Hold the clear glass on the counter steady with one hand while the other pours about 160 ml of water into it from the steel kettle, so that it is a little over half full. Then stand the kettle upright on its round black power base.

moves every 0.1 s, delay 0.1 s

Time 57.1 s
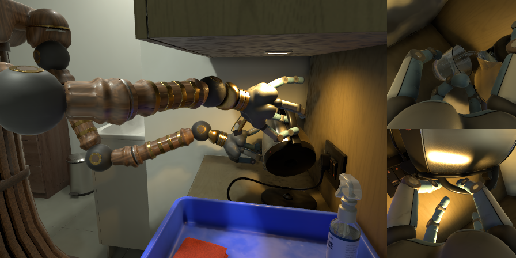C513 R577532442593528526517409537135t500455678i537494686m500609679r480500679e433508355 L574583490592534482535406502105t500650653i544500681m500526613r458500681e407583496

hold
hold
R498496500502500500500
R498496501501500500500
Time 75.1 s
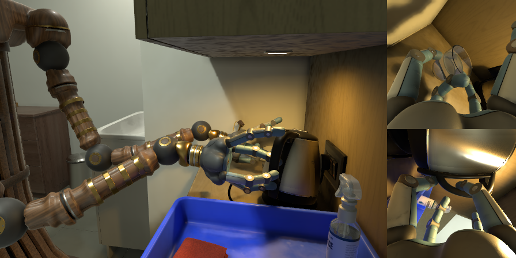C513 R549559402595507469495406466146t500444680i531496685m500609679r480500679e390581383 L574583490592534482535406501105t500650653i543500681m500526613r458500681e408583495

R499507504
R498507502502500498500
R498506500500500500500
R498505500498500502500
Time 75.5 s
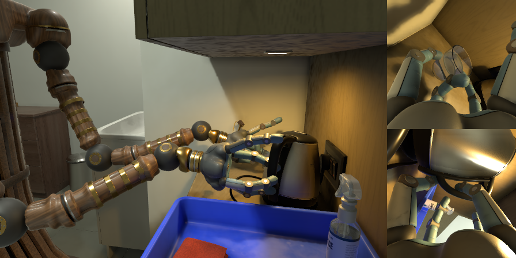C513 R549563404595506469495406466147t500444681i527498683m500609679r480500679e389582385 L574583490592534482535406502105t500650653i543500681m500526613r458500681e408583496

R499504500498500503500
R500503500498500503500i480502490
R500500500499500501500t500506499i483502491
Ri486501493
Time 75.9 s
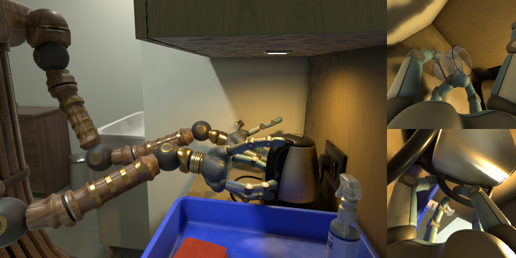C513 R550566404594510468501404471147t500443681i519499680m500609679r480500679e390582384 L574583490592534482535406502105t500650653i543500681m500526613r458500681e408583496

R498498500t500507499
hold
Ri486500493
R498498502
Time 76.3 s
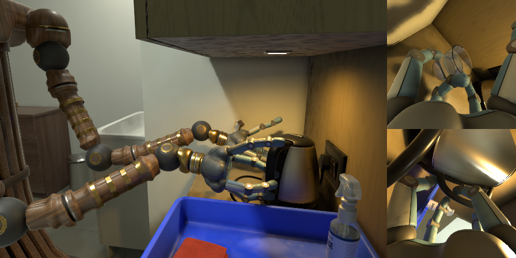C513 R549566404594510468501404471147t500443681i519499680m500609679r480500679e390582384 L574583490592534482535406502105t500650653i543500681m500526613r458500681e408583495

R498499503
R498500503
R498500503
hold
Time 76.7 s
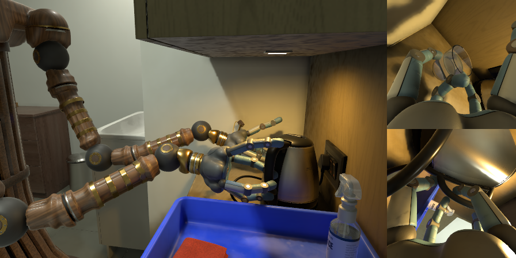C513 R549567405594510468501404471147t500443681i518499680m500609679r480500679e390582385 L574583490592534482535406502105t500650653i543500681m500526613r458500681e408583495

hold
hold
Rt500477498i505500500r492500500
Ri507500500
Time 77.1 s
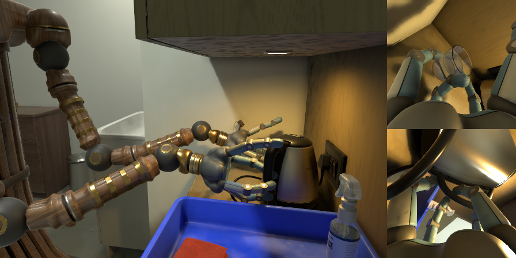C513 R549567405594510468501404471147t500443681i518499680m500609679r480500679e390582385 L574583490592534482535406502105t500650653i543500681m500526613r458500681e408583495

Rt500475498i508501500r492500500
R500502502501500500500t500473497i506501501r492500500
R501504503498500502500t500479498i499500500r492500499
Rt500494501i496500500r491500499 L499500500
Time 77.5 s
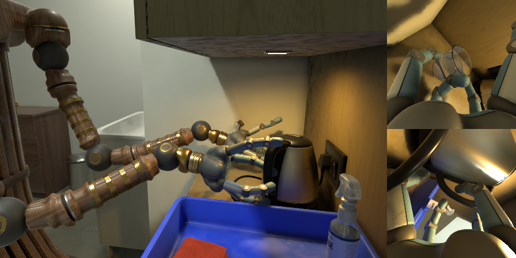C513 R549566404594510468501404472178t500412678i526499680m500609679r470500679e390582385 L574583490592534482535406501105t500650653i543500681m500526613r458500681e408583495

R499501501t500505503i494499500r490500501
Rt500505502i493498500r492500501 L499499501
R499499500t500502501i496499500 L499499501
Rt500499501i499500500
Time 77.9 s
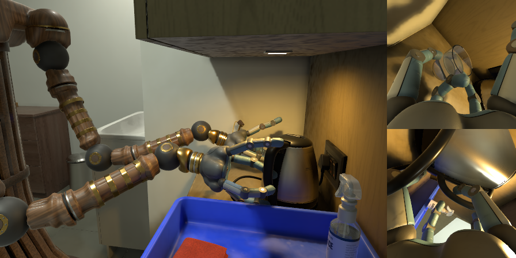C513 R549567405594511468502404473178t500412680i519498680m500609679r459500679e390582385 L574583490592534482535406502105t500650653i543500681m500526613r458500681e408583496

Ri502501499
Ri504501499
R500500500i505502499
Ri501500500 Li511500500r489500500
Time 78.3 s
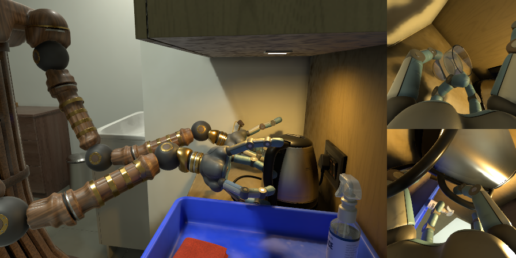C513 R549567405594511468502404473179t500411681i521499679m500609679r458500679e390582385 L574583490592534482535406502105t500650653i543500681m500526613r458500681e408583496

Rt500499501 L499499500i510500500r490500500
Ri498499501 Li510500499r490500499
Li509500499r491500499
Li504500499r496500499
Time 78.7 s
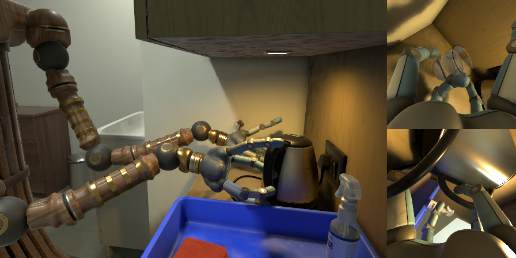C513 R549567405594511468502404473179t500411682i522499680m500609679r458500679e390582385 L574583490592534482535406502105t500650653i553500680m500526613r448500681e408583496

Li501500499r499500499
Rt500499501
hold
hold
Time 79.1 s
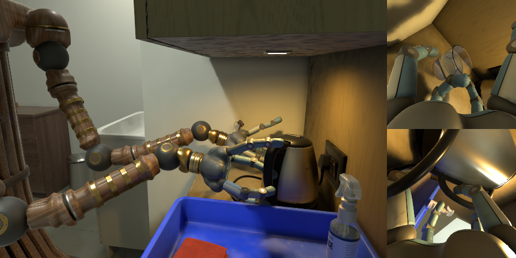C513 R549567405594512468503404473180t500411682i521499680m500609679r458500679e390582385 L574583490592534482535406502105t500650653i555500679m500526613r446500679e408583495

hold
hold
Rt500499501
hold
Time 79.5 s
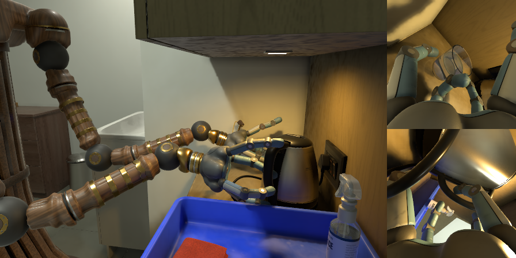C513 R549567405594512468503404473180t500410683i521499680m500609679r458500679e390582385 L574583490592534482535406502105t500650653i555500679m500526613r446500679e408583495

L500499499
hold
L499499500
hold
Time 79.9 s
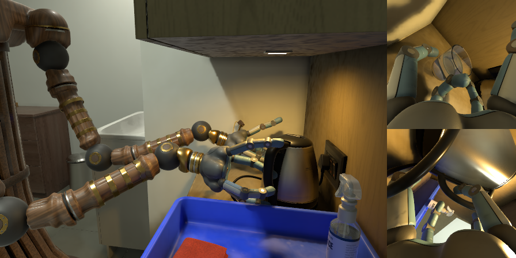C513 R549567405594512468503404473180t500410684i521499680m500609679r458500679e390582385 L574583489592534482535406502105t500650653i555500679m500526613r446500679e408583495

R499498501
R495497505 L492497501
R489495510 L483495503
R482488514 L475494505
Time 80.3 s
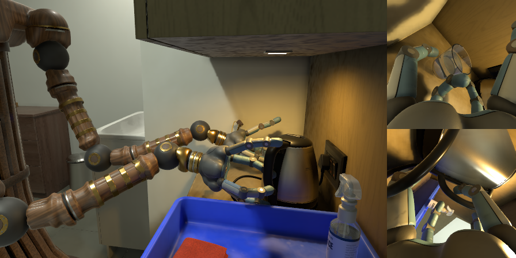C513 R548567406594512468503404473181t500410684i521499680m500609679r458500679e390582385 L572582490592534482535406502105t500650653i555500679m500526613r446500679e407584496

R477481513e493504502 L470492506
R476477511i500501499 L468491504
R477475508i501501499 L468490503
R475477507 L469489502
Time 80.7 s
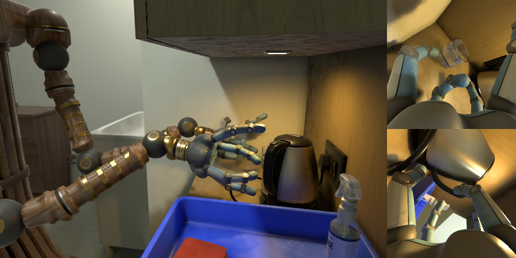C513 R538558412594511468502404473181t500410684i521499680m500609679r458500679e386584387 L559579492592534482535406502105t500650653i555500679m500526613r446500679e397589500

R472481507 L470488502
R470483508 L473489502
R469484508e486507505 L477491502
R469486508e486507505 L486494501
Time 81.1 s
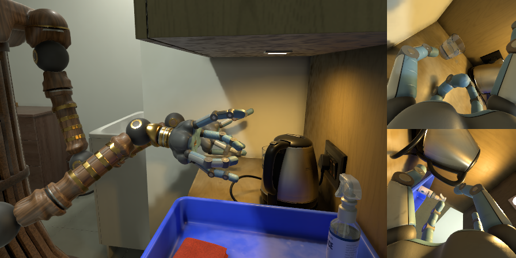C513 R526550416594511468502404473181t500410684i522500679m500609679r458500679e380587389 L547574493592534482535406502105t500650653i555500679m500526613r446500679e387593505

R470488508e485507507 L495498500
R474491506e486506507
R479493505e489505506
R487496503e494503504
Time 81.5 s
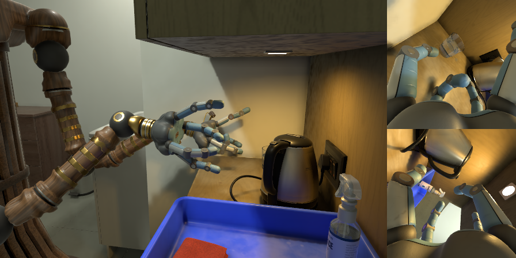C513 R515546419594511468502404473181t500410684i522500679m500609679r458500679e373591392 L545574494592534482535406502105t500650653i555500679m500526613r446500679e385594507

Re499501501
R499499500
hold
hold
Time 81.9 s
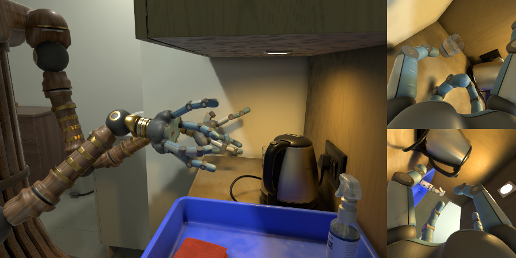C513 R512545420594511468502404473181t500410684i522500679m500609679r458500679e372592393 L545574493592534482535406502105t500650653i555500679m500526613r446500679e385594507

hold
hold
R499500500
hold
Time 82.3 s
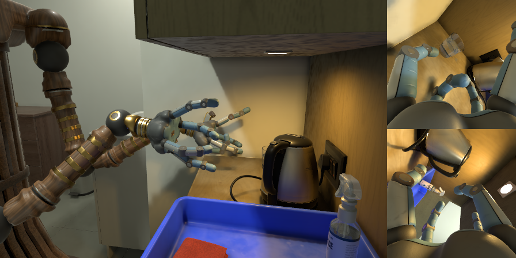C513 R512545420594511468502404473181t500410684i522500679m500609679r458500679e372592393 L545574493592534482535406502105t500650653i555500679m500526613r446500679e385594507

hold
hold
hold
hold
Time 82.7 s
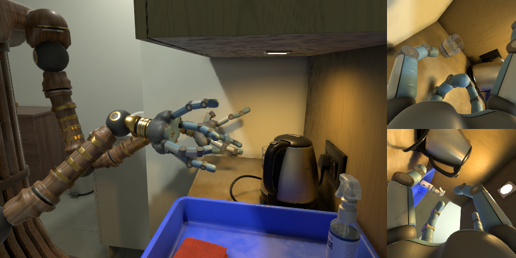C513 R512545420594511468502404473181t500410684i522500679m500609679r458500679e371592394 L545574493592534482535406502105t500650653i555500679m500526613r446500679e385594507

hold
hold
hold
hold
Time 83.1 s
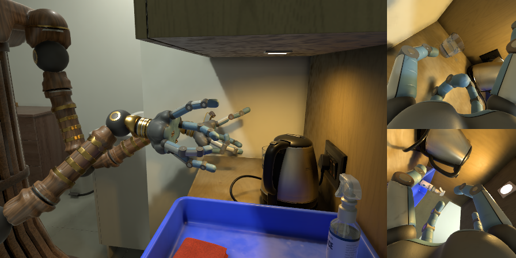C513 R512545420594511468502404473181t500410684i522500679m500609679r458500679e371592394 L545574493592534482535406502105t500650653i555500679m500526613r446500679e385594507

hold
hold
hold
hold
